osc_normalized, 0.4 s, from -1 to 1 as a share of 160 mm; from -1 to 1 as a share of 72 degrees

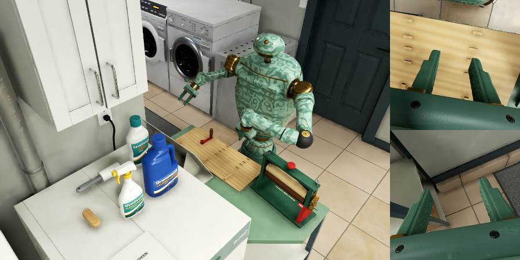R 240 -531 875, 74 -16 -65, -21 -98 1, 62. L 355 100 951, -17 -16 -97, 6 98 -17, 40. Base. Camera 1533 874 2098, -56 -55 -61, -71 71 1

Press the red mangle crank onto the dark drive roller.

[0.000, 0.000, 0.000, 0.000, 0.000, 0.000, -0.13, 0.000, -0.002, 0.000, 0.000, 0.000, 0.000, 0.28, 0.000, -0.313, -0.001]
